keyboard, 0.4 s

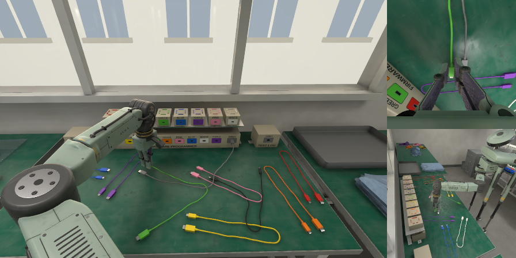R -191 523 559, -5 100 2, -46 -1 -89, 12. Base. Camera 567, 0 54 84, 100 0 0

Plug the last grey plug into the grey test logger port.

> a8 f21 w10 e1 z11
